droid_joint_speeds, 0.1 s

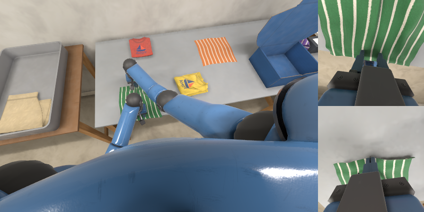R joints -27 40 46 -3 -81 28, 615 44 818, 10 -1 -99, -1 -100 0, 2. L joints -29 -2 107 0 -105 29, 378 51 817, 0 0 -100, 0 -100 0, 40. Torso joints 692. Base. Camera 88 -12 1594, 39 -8 -92, -20 -98 0

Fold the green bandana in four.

[0.00, 0.00, 0.00, 0.00, 0.00, 0.00, 0.96, 0.00, -0.01, -0.05, 0.00, 0.06, 0.00, 0.58, 0.000, 0.000, 0.000, 0.00]
